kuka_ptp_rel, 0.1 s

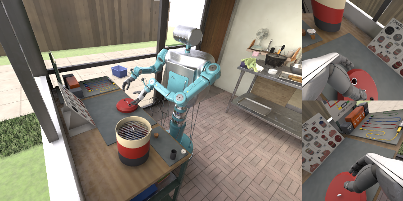R joints -30 36 28 133 37 -59 110, 383 -396 148, 66 56 -50, 31 -81 -50, 28, tips 15 25 125, 21 68 125, 4 68 125. L joints 54 -11 -84 87 6 -81 164, 421 -228 148, 31 -81 -50, -66 -56 50, 79, tips 15 1 125, 21 -94 126, 4 -94 126. Torso joints 349. Base. Camera 1072 644 832, -59 -59 -55, -73 68 5

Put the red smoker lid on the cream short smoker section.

R: PTP_REL {A1 -0.46, A2 0.01, A3 0.51, A4 -0.37, A5 0.69, A6 0.61, A7 -0.47}
R: GRIP(27.9)
L: PTP_REL {A1 0.01, A2 -0.55, A3 -0.15, A4 -0.55, A5 -0.11, A6 -0.11, A7 0.03}
SET_base({forward 0.3, left 1.7, turn_left 0.11})
